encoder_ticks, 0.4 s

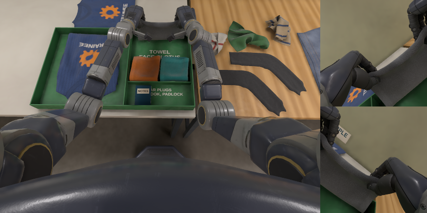R joints -12 37 10 52 24 -17 -32, 747 -86 124, 57 14 -81, 79 19 59, 3, tips 16 33 126, 23 51 126, 4 51 126, -13 48 122, -27 49 110. L joints 5 39 -26 51 17 -13 -1, 749 84 125, 57 -16 -81, -78 20 -59, 3, tips 16 -32 125, 21 -50 126, 4 -50 126, -12 -47 122, -27 -49 110. Torso joints 649. Base. Head 0 69. Camera 91 0 684, 36 0 -93, 0 -100 0
1907,2467,2163,2635,2321,1854,1689,3,16,33,126,23,51,126,4,51,126,-13,48,122,-27,49,110,2108,2491,1751,2623,2245,1899,2037,3,16,-32,125,21,-50,126,4,-50,126,-12,-47,122,-27,-49,110,649,0,0,2048,2047,2830

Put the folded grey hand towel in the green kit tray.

1907,2420,2146,2671,2347,1878,1678,0,19,68,110,19,33,118,4,41,121,-13,47,122,-27,49,110,2104,2442,1773,2659,2211,1920,2038,0,19,-65,112,19,-33,118,4,-41,121,-12,-47,122,-27,-49,110,649,0,0,2048,2047,2830
